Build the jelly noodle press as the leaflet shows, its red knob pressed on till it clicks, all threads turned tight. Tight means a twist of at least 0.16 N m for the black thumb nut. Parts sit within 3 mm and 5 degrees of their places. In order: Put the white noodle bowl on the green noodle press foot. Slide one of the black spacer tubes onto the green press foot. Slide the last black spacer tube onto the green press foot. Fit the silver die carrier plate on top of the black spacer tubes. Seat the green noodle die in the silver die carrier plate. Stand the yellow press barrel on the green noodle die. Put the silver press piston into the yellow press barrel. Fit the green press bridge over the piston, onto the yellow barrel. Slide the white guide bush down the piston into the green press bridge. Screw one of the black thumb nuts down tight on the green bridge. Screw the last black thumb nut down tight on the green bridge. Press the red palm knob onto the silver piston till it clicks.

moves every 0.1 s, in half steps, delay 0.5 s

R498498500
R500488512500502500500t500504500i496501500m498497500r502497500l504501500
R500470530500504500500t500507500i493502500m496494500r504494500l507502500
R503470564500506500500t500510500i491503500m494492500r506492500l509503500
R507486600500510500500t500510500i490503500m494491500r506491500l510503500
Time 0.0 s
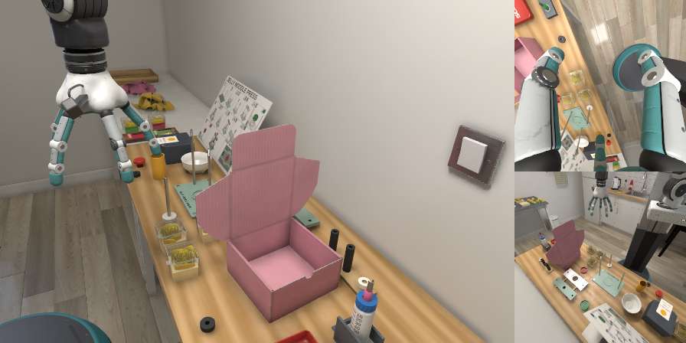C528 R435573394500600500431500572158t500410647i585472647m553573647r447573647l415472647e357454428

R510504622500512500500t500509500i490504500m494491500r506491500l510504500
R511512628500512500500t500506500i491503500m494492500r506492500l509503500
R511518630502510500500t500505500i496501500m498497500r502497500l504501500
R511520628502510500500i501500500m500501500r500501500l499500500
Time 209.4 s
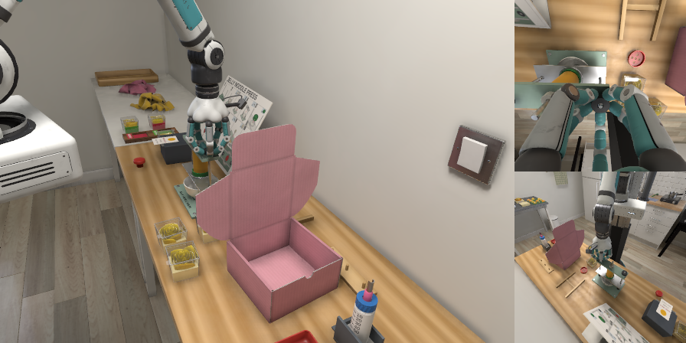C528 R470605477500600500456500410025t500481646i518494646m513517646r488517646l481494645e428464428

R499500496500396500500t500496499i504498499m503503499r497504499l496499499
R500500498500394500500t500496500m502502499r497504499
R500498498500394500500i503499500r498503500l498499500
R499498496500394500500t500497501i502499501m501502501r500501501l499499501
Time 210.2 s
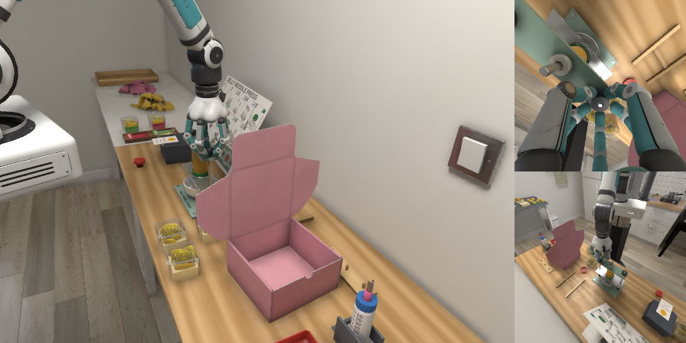C528 R470605477500600500542500409034t500476645i523493645m515519646r485520645l477493645e428464428

R500498498500392500500
R499498496500394500500l499500501
R499498496500394500500
R499498496502394500500
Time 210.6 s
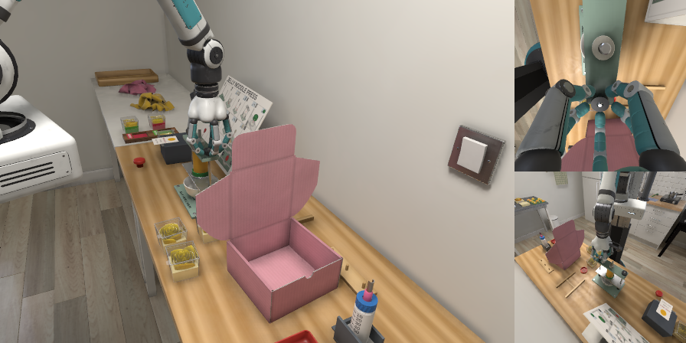C528 R470605477500600501594500466038t500473646i525492646m516521646r484522646l475492646e428463427

R500498498502394500500
R500498498500394500500
R500498498500394500500
R500498498500394500500
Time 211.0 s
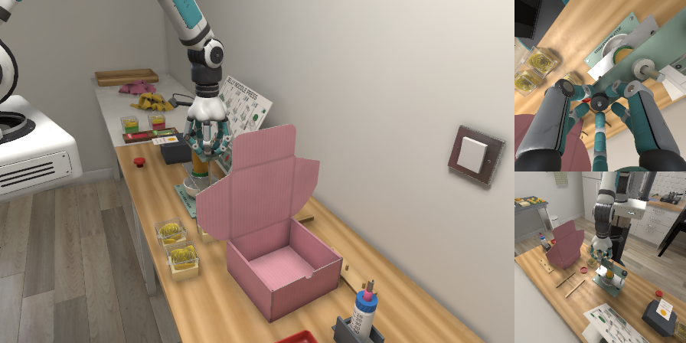C528 R470605477500600500590500544038t500473646i526492646m516522647r484522646l474492646e428464428

R501498496502394500500
R499498496502394500500
R499498496500394498500
R500498498500394498500
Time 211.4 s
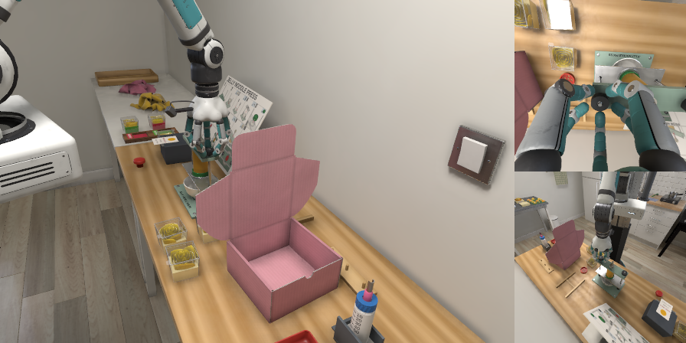C528 R470605477500600500532500595038t500472646i526492646m516522647r484522646l474492647e428464428

R500498498500394500500
R500498498502394500500
R501500496502394500500
R501498496500394500500
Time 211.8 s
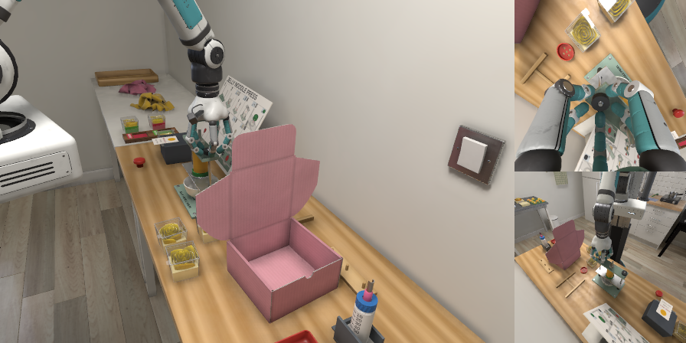C528 R470604477499600500446499584038t500472646i526492646m516522647r484522646l474492647e427464428

R500498498500394500500
R500498498500400500500
R499498496500438500500
R499498496502478500500
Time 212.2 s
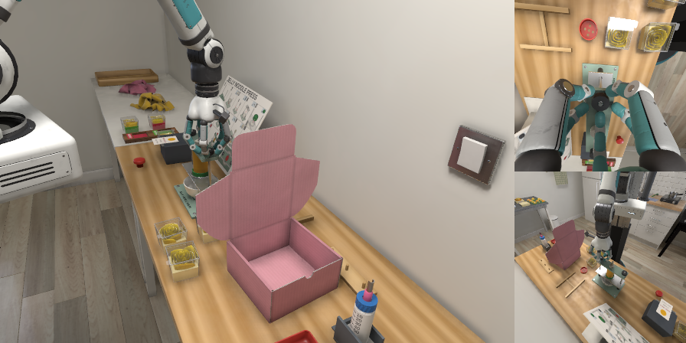C528 R470604478500600500405500530038t500472646i526492646m516522647r484522646l474492647e427464428

hold
hold
hold
hold
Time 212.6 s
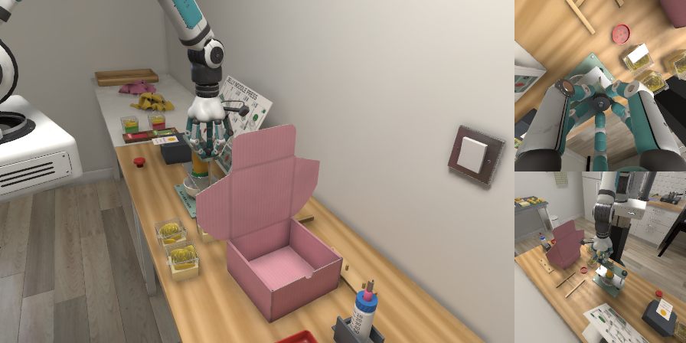C528 R470605477500600500411500455038t500472646i526492646m516522647r484522646l474492647e428464428

R500500498
hold
hold
hold
Rt500503500i497501500m498497500r502497500l504501500
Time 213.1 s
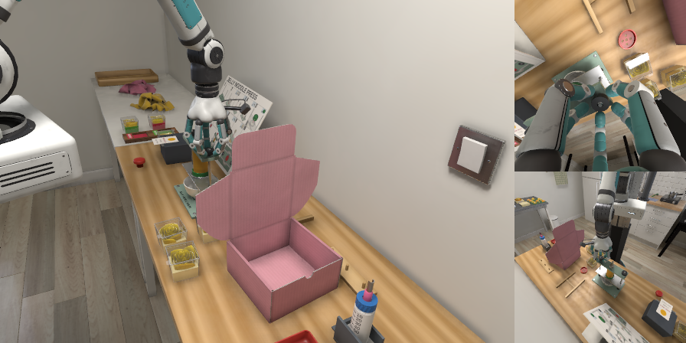C528 R470605477500600501416500446038t500472646i526492646m516522647r484522646l474492647e428463427

R501500496500502500500t500504500i496501500m497496500r503496500l505501500
R501500496500506500500t500504500i496501500l505502500
R499500496500512500500t500504500i496501500m497496500r503496500l505502500
R500498498500524500500t500504500i496501500
R500498498500538500500t500502499i497501499m498497498r502497498l504501498
R500498498500566500500t500504498i493502496m495494496r505494496l508502495
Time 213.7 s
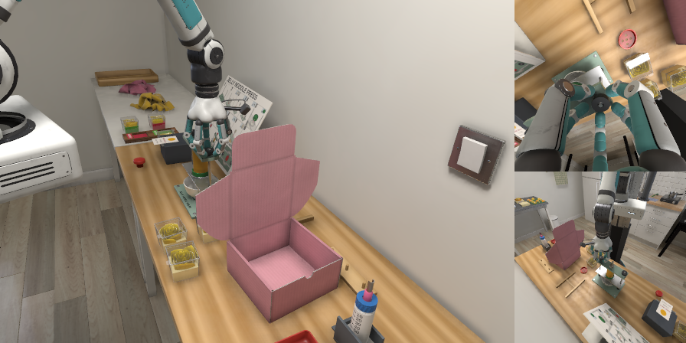C528 R470605477500600501416500446038t500473646i525492646m516522647r484522647l474492647e428464428

R500498498500592500500t500506496i490503494m492490493r507490493l512503493
R500498498500602500500m492491494r506491495
R500496498500606500500
R502496498500606500500m492493495
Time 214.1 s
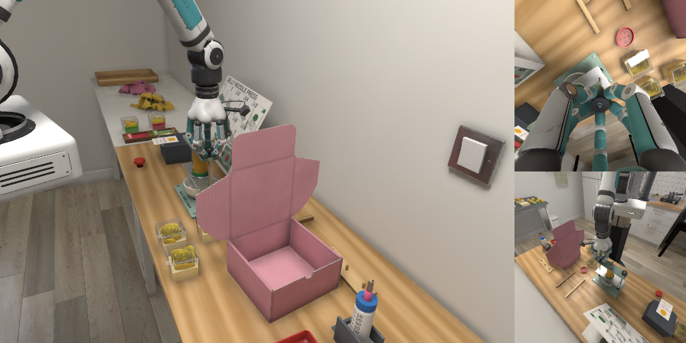C528 R470605477500600500409500459027t500479646i520493647m513517647r487518647l479494647e428464428

R502496498500606500500l510504495
R502496498500606500500
R502496498500606500500
R502496498500606500500
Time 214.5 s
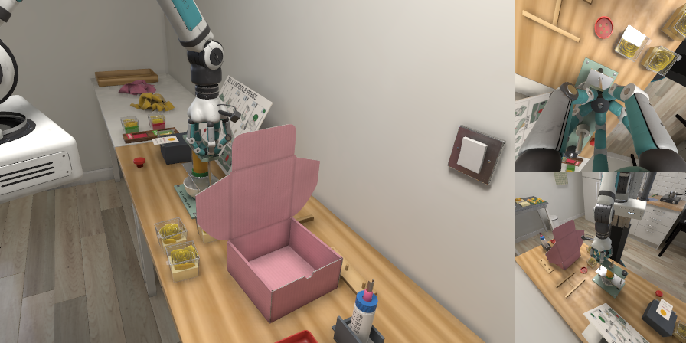C528 R470605477500600500401500514024t500480645i519493645m513515646r489516645l481494646e428464428

R502496498500606500500
R502496498500606500500
R502496498500606500500
R499496496500606500500
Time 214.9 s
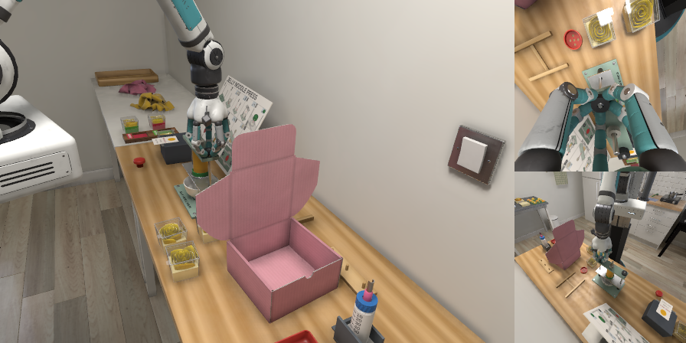C528 R470605477500600500441500581024t500480645i519493645m513515646r489516645l481494646e428464428

R499496496502606500500
R502496498502606500500
R502496498500606502500
R502496498500606502500
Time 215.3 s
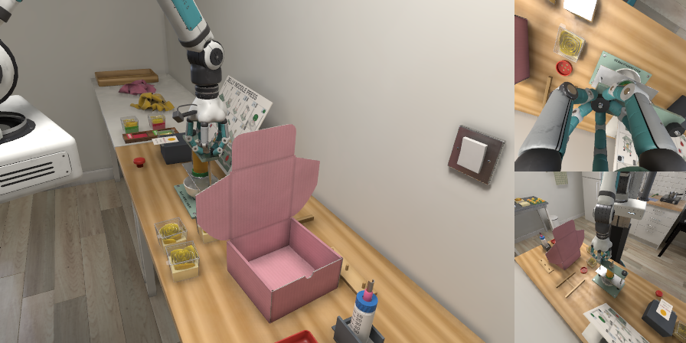C528 R470605477500600500516500599024t500480645i519493645m514515646r489516645l481494646e428464428

R502496498500606500500
R500496498500606500500
R500496498500606500500
R502496498500606500500i492504496m491494495r504492495
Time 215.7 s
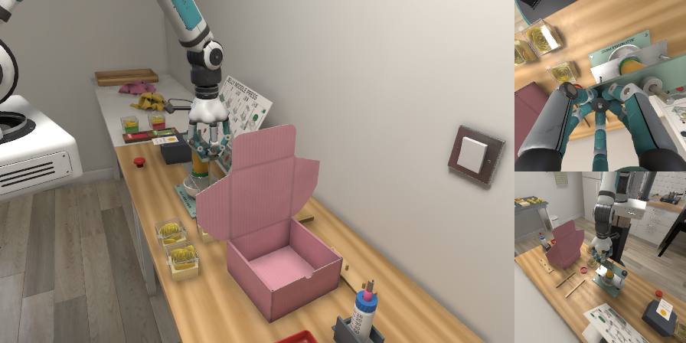C528 R470605477500600500581500558024t500480645i519493645m514515646r489516645l481494646e428464428

R500496498500606500500
R500496498500606500500
R501496496500606500500
R501496496500606500500t500505498r506492495
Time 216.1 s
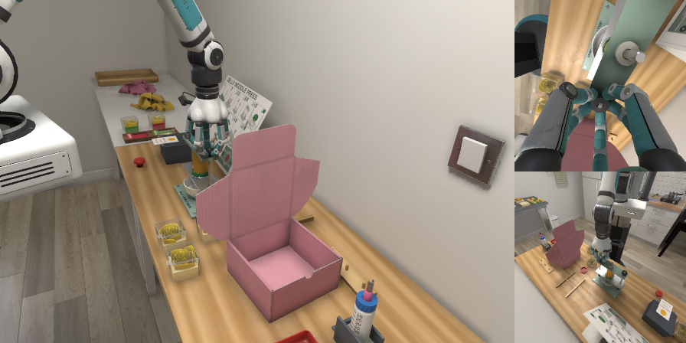C528 R470606477500600500596501474024t500480645i519493645m513515646r489516646l481494646e428464428

R499496496500606500500
R500496498500606500500
R500496498500600500500
R500496498500562500500
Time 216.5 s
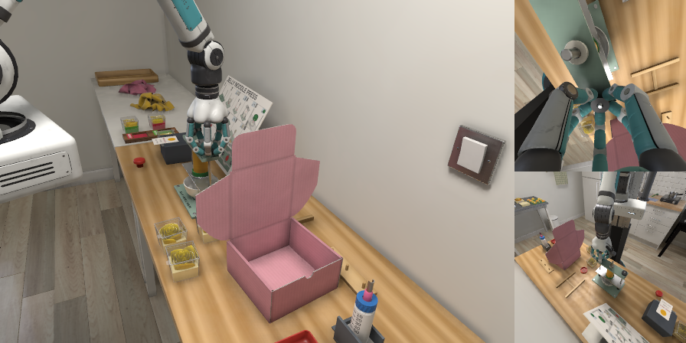C528 R470606477500600500549500413024t500480645i519494645m512516646r488516645l480493646e428464428

R500496498500522500500
R500496498500504500500
hold
Rt500504498i494502497m494494496r504494497l508504496
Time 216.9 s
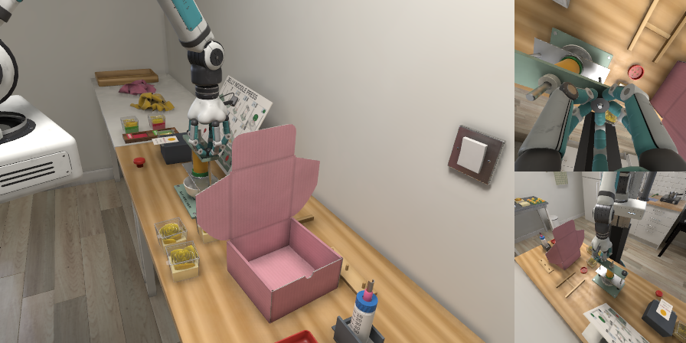C528 R470606477500600500473500404024t500480645i519494645m512516646r488516645l480494646e428464428

R499496496500496500500t500501500i498501499m498498499r501498499l503501499
R500494498500490500500t500499500i501500500m500501500r500501500l499500500
R500494498500478500500
R499496496502462500500t500499500m500500499r500501500
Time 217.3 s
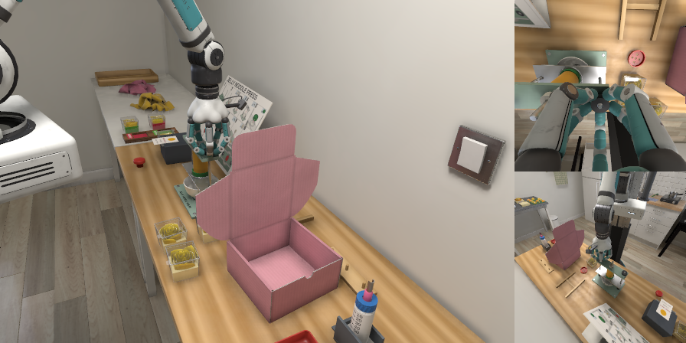C528 R470606477500600500455500411024t500480645i519494645m512516646r488516645l480494646e428464428

R499496496502434500500t500499500i501499500m501500500l499500500
R501498496500408500500t500497500i502498500m502502500r498502500l497499500
R500498498500396500500t500497500i503498499r498503499
R500500498500394500500i502499500
